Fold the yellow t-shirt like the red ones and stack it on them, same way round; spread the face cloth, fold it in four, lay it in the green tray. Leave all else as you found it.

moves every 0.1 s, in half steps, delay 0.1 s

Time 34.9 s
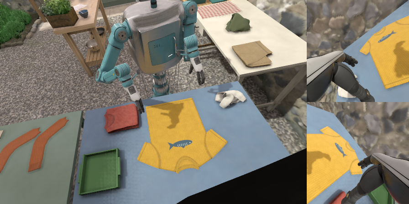C553 R458681383500600500541500409096t515488623i521606624m504606625e396671440 L549680427500600500459500591096t515512623i521394624m504394625e550686494

hold
B501499497
B502498489
B504495477
B507493466
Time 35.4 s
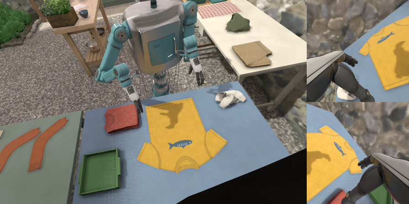C553 R453681383500600500538500408096t515488623i521606624m504606625e393671442 L545680423500600500462500593096t515512623i521394624m504394625e548686491

B509491457
B511489448
B512487440
B513485434
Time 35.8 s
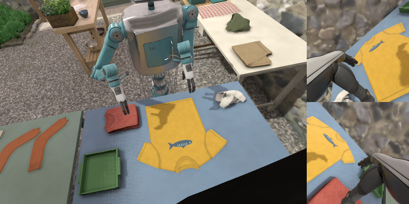C553 R434681383500600500525500403096t515488623i521606624m504606625e385671448 L531680411500600500475500597096t515512623i521394624m504394625e544686480

B514484429
B515484426
B515483424
B515483425
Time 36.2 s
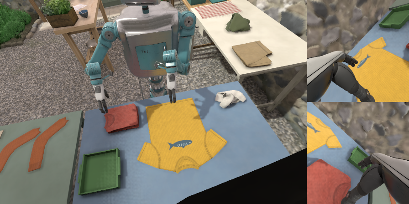C553 R403681389500600500503500400096t515488623i521606624m504606625e370671463 L504680395500600500497500600096t515512623i521394624m504394625e533686459

B514484427
B513485430
B513486435
B512487442
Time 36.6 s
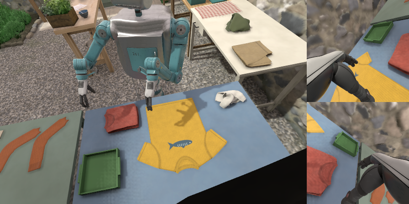C553 R374681403500600500480500402096t515488623i521606624m504606625e358671483 L473680386500600500520500598096t515512623i521394624m504394625e516686442

B510489449
B508491458
B506493469
B504496480
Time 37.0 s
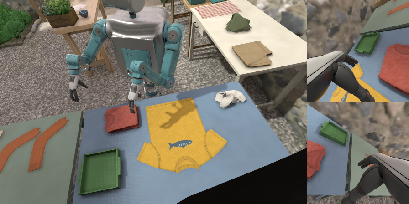C553 R357681415500600500466500406096t515488623i521606624m504606625e353671498 L452680383500600500534500594096t515512623i521394624m504394625e501686431

B502498490
hold
hold
hold
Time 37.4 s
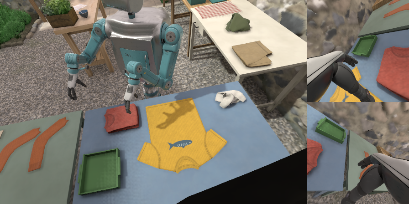C553 R354681418500600500464500407096t515488623i521606624m504606625e352671502 L449680383500600500537500593096t515512623i521394624m504394625e498686430

hold
hold
B497503496
B491511485
B483521472
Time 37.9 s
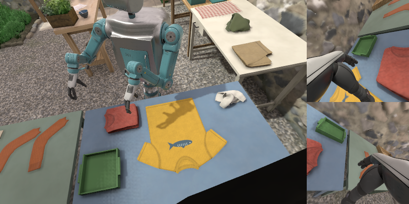C553 R354681419500600500463500407096t515488623i521606624m504606625e353671502 L449680384500600500537500593096t515512623i521394624m504394625e498686430

B475530460
B469537451
B465542444
B463546439
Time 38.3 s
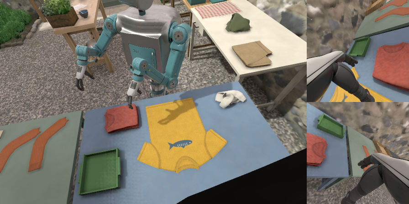C553 R364681440500600500451500413096t515488623i521606624m504606625e371671520 L453680392500600500549500587096t515512623i521394624m504394625e507686431

B463548436
B463547437
B465544442
B469539449
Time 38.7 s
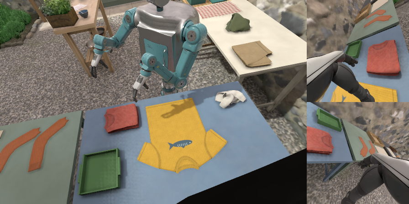C553 R387681470500600500433500426096t515488623i521606624m504606625e414671549 L463680404500600500567500574096t515512623i521394624m504394625e525686430

B475532458
B481523468
B488513480
hold
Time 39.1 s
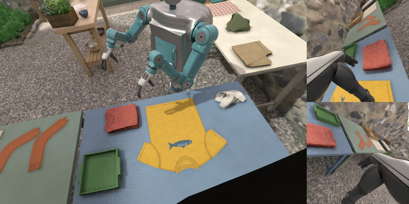C553 R399681482500600500426500433096t515488623i521606624m504606625e433671557 L469680409500600500574500567096t515512623i521394624m504394625e532686428

hold
hold
hold
hold
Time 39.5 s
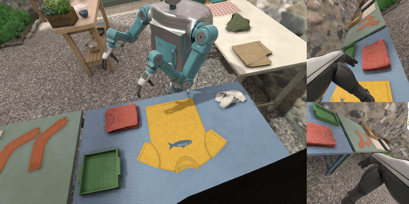C553 R399681482500600500426500433096t515488623i521606624m504606625e435671558 L468680409500600500574500567096t515512623i521394624m504394625e533686428

hold
hold
Re496494504
Re481470525
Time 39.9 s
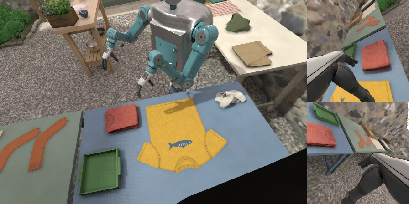C553 R399681482500600500426500433096t515488623i521606624m504606625e435671558 L468680409500600500574500567096t515512623i521394624m504394625e533686428

Re467444541
Re464430545
Re466426539
Re468424534
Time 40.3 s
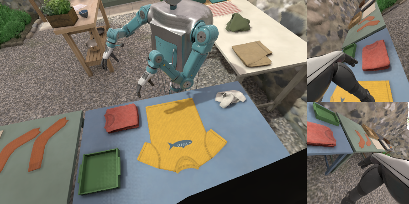C553 R399681482500600500426500433096t515488623i521606624m504606625e427656567 L468680409500600500574500567096t515512623i521394624m504394625e533686428

Re470426524
Re474430520
Re479434515
Re482442509
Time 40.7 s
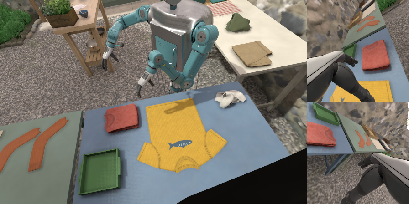C553 R399681482500600500426500433096t515488623i521606624m504606625e423645571 L468680409500600500574500567096t515512623i521394624m504394625e533686428

Re485450505
Re487456502
Re490462503
Re493468504
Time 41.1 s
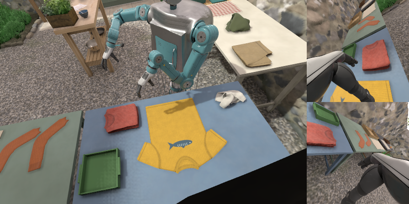C553 R399681482500600500426500433096t515488623i521606624m504606625e419634572 L468680409500600500574500567096t515512623i521394624m504394625e533686428

Re494472501
Re494474496
hold
Re496480502
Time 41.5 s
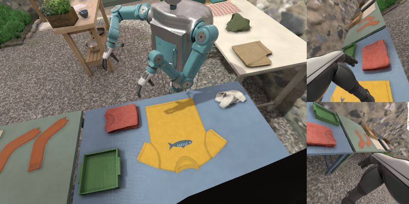C553 R399681482500600500426500433096t515488623i521606624m504606625e418628572 L468680409500600500574500567096t515512623i521394624m504394625e533686428

hold
Re496480496
hold
Re496482497
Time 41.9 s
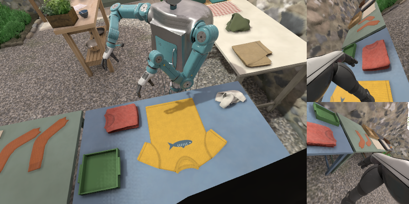C553 R399681482500600500426500433096t515488623i521606624m504606625e417624572 L468680409500600500574500567096t515512623i521394624m504394625e533686428

hold
Re496482497
hold
Rt500501500i500499500m500499500e496482496 Lt500499500i500501500m500501500
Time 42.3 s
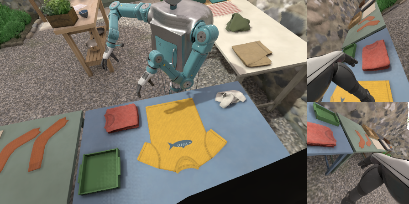C553 R399681482500600500426500433096t515488623i521606624m504606625e416621572 L468680409500600500574500567096t515512623i521394624m504394625e533686428

R523506479500504500500t500506501i500494501m500493500 L508506471500504500500t500494501i500506501m500507500e516500465
R554510451500508500500t500511501i500489501m500488500 L519512435500508500500t500489501i500511501m500512500e545496419
R572518435500512500500t500515501i500486501m500488500 L526518409500512500500t500485501i500514501m500512500e564488396
R575518431500512500500t500513500i500488500m500488500 L526518404500514500500t500487500i500512500m500512500e566486413
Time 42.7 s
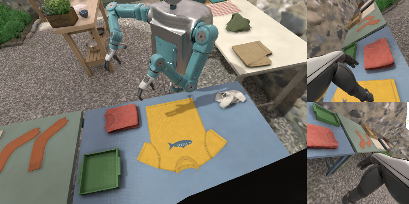C553 R406683476500600500423500436086t515496624i521596626m504597625e412619565 L471682400500600500577500564085t515504624i521404626m504403625e537686420

R576518433500512500500t500512500i500489500m500488500e462516376 L525516407501512502500t500488500i500511500m500512500e558488442
R574518434500512500500t500506500i500490500m500488500 L526518409501512502500t500494500i500510500m500512500
R575516431500512500500t500506500i500495500m500495500 L528520408500512500500t500494500i500505500m500505500
R575516431500512500500t500501500i500500499m500500499e501524363 L527518406500512500500t500499500i500500499m500500499
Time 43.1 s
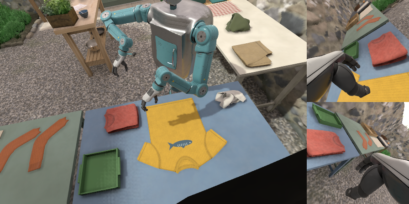C553 R422687461500600500417500444059t515509624i521582626m504583625e404623540 L476686380500600500583500556058t515491624i521418626m504417625e550683406

R576518433500512500500t500510500i500496500m500498500e514518363 L527518406500512500500t500490500i500504500m500502500
R576518433500512500500t500502500i500498500e527524370 L528518408498512501500t500498500i500502500
R576518433500512500500t500505500i500495500e538532380 L526518409498512501500t500495500i500505500
R576516433500512500500t500498500i500501500e549534388 L526518409500512500500t500502500i500499500
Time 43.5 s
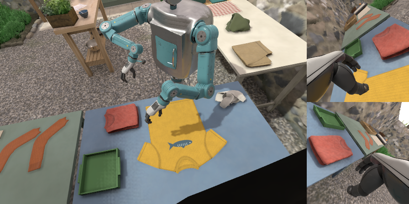C553 R441691445500600500412500453050t515515624i521579625m504581625e409630504 L482690357500600500588500547050t515485624i521421625m504420625e558678396

R576516433500512500500i500501500e556534398 L525518407500512500500i500499500
R574518434500512500500e564530405 L527518406498512501500
R573518432499512498500e570526413 L528518408498512501500
R576516433499512498500 L526518409498512501500
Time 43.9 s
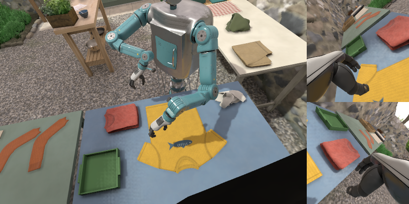C553 R457695430500600500408500461052t515514624i521580625m504580625e422637483 L488694337500600500592500538051t515486624i521420625m504420625e560672388

R576516433498512501500e586542435 L526518409500512500500
R574518434498512501500e594552446 L526518409500512500500
R574518434500512500500 L526518409498512501500
R572518435500512500500 L526518409498510501500
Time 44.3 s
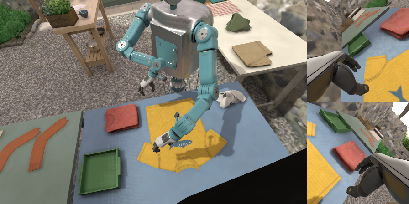C553 R473698415500600501404500471052t515514624i521580625m504580625e442645470 L493698317500600501596500529051t515486624i521420625m504420625e555662380

R553512453498508501500 L519512435500508500500
R521504480 L507506474
R501500497497500499500
hold
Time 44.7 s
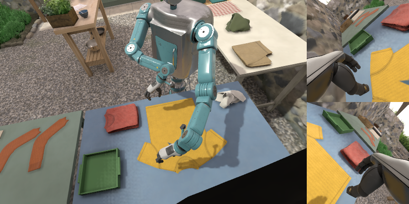C553 R480700409500600501403500474052t515514624i521580625m504580625e452646465 L496700309500600501597500526051t515486624i521420625m504420625e551654375

hold
hold
L500500500
R497500499
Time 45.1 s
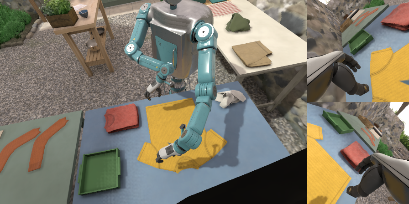C553 R480700409500600500403500474052t515514624i521580625m504580625e451646465 L496700309500600501597500526051t515486624i521420625m504420625e551655375

hold
R499500498
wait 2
R500502500 L500502500
R500512500e505536506 L500512500e500516500
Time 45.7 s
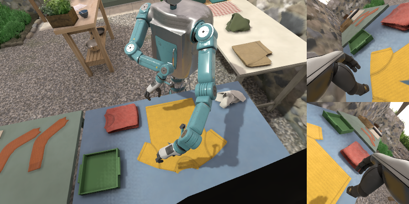C553 R479700409500600500403500474052t515514624i521580625m504580625e451646465 L496700309500600501597500526051t515486624i521420625m504420625e551655375

R500528500e511574512 L500528500e502536499
R500544500e510584511 L500546500e502550499
R500554500e501562502 L499554498e502552499
R500554500500500500500e495544494 L500554500e502552499
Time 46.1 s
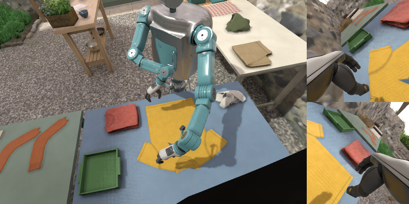C553 R479705409500600500403500474052t515514624i521580625m504580625e453658467 L496706309500600501597500526051t515486624i521420625m504420625e551661375

R500546500e490534489 L500546500e504550498
R500538500e489530488 L500538500e504548496
R500538500e489530488 L502538499e506548495
R500540500e491532487 L502540499e507548496
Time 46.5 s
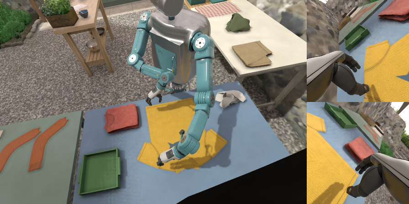C553 R479717409500600500403501474052t515514624i521580625m504580625e450668465 L496717309500600500597500526051t515486624i521420625m504420625e552675374

R500538500e491530487 L500538500e507548496
R500532500e490528485 L498532501e506546495
R500520500e490524485 L500520500e508540494
Re496510491 L500506500e507520496
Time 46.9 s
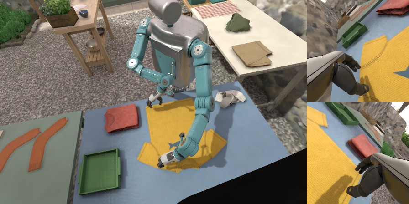C553 R479724409500600500403500474052t515514624i521580625m504580625e449673463 L496724309500600500597500526051t515486624i521420625m504420625e553683374

L500498500
hold
hold
hold
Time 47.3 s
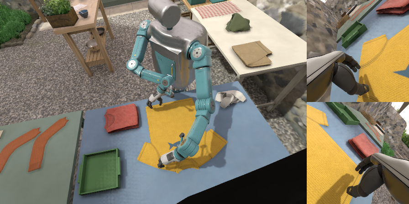C553 R480725409500600500403500474052t515514624i521580625m504580625e448674462 L496724309500600500597500526051t515486624i521420625m504420625e554685373

R499520503499502503500 L500522500498502501500
R500536504498502505500 L500538500497504504500
R500528504e511522508 L500530500
hold
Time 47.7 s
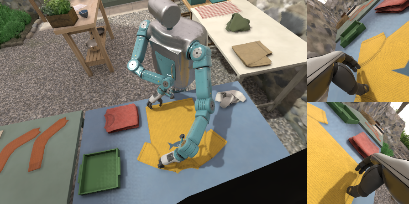C553 R479729409498600500403498475052t515514624i521580625m504580625e449676462 L496729309499600500597501524051t515486624i521420625m504420625e554686374

R500502500500502500500 L500500500
R500500500
R500500500 L500502500
R500502500 L500504500
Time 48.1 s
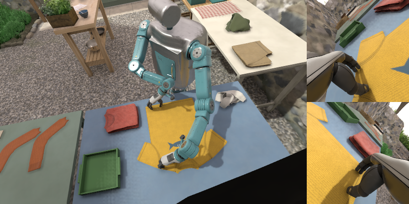C553 R479730409498600500403498476052t515514624i521580625m504580625e450678463 L496730309498600499597502524051t515486624i521420625m504420625e554686374

R500504500 L500506500
R500506500 L500506500
R500506500 L500506500
R500506500 L500506500
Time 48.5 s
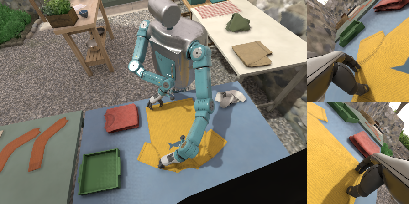C553 R479730409498600500403498476052t515514624i521580625m504580625e450678463 L496731309498600499597502524051t515486624i521420625m504420625e554686374

R500506500 L500508500
R500506500 L500508500
L500508500
R500506500
